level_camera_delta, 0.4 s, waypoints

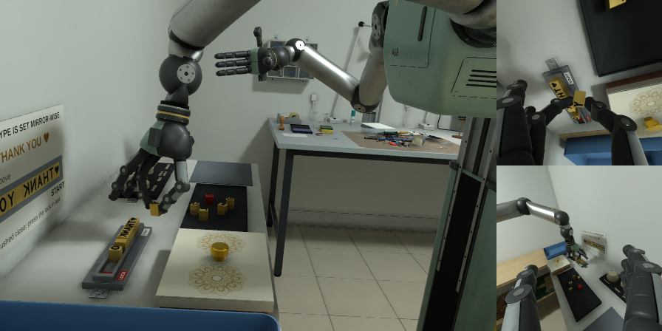R -11 28 1111, -45 7 -89, -88 12 45, 126, tips 0 -75 145, 23 74 147, 0 74 147, -23 74 147. L -148 273 680, -13 97 -22, 92 3 -38, 13, tips 0 16 145, 23 -84 143, 0 -15 146, -23 -78 145. Base. Camera 1152, 2 27 96, 100 -7 0

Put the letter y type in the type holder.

R500500501 L459507427492456509487t500492497i500502501m500513495r500499500 B499500500
